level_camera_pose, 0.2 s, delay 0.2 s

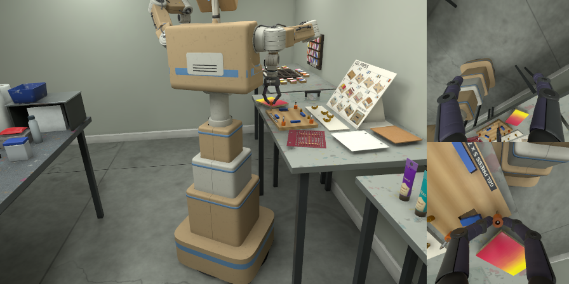R 302 516 1723, -1 100 0, -90 -1 44, 14, tips 0 -16 145, 0 14 146. L -187 282 2088, 0 100 0, 58 0 82, 126, tips 0 75 146, 0 -74 147. Base. Camera 1412, -2 40 92, 100 6 0
R576629681499600500410499544014t500500500i500500500 L453570772500600500558500582126t500500500i500500500 B500500500

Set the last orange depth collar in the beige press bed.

R576637681499600500410499544000t500509497i500488495 L453570772500600500557500582126
